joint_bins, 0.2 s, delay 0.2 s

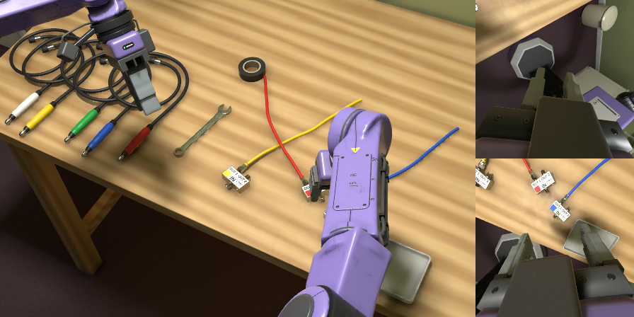R joints 125 15 41 67 125 71 144, 644 -113 950, 16 21 -97, 68 -73 -5, 78. L joints 146 28 25 77 28 -102 22, 527 198 1073, -18 -50 -85, -30 -79 53, 32. Torso joints 660. Camera 92 -437 1865, 43 44 -79, 63 -77 -8

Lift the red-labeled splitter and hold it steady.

104 113 138 94 129 131 94 212 113 130 139 111 149 106 130 86 128
